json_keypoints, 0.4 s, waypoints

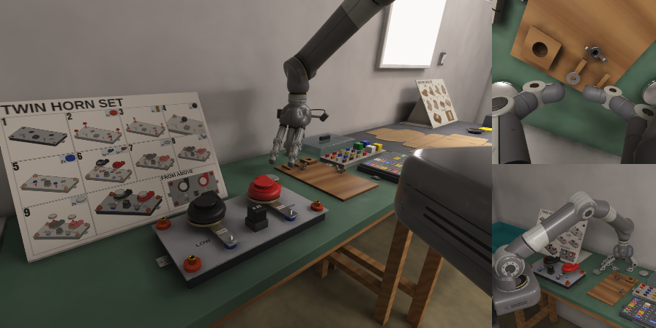R 700 125 47, 0 0 -100, -83 55 0, 22, tips 0 -24 158, 30 125 157, 0 22 160, -30 124 157. Camera -110 383 327, 93 -10 -36, -11 -99 0
{"arm": {"points": [700.1, 125.3, 167.4, 717.7, 113.7, 47.4, 682.5, 136.9, 47.4], "thumb": [0.0, -23.9, 158.0], "index": [30.3, 124.6, 156.8], "middle": [0.0, 21.6, 160.1], "ring": [-30.3, 124.3, 157.0]}}

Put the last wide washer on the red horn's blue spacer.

{"arm": {"points": [699.5, 126.4, 137.7, 717.1, 114.8, 17.7, 681.9, 138.1, 17.7], "thumb": [0.0, -24.6, 158.0], "index": [30.3, 124.0, 157.3], "middle": [0.0, 21.6, 160.0], "ring": [-30.3, 124.3, 156.9]}}
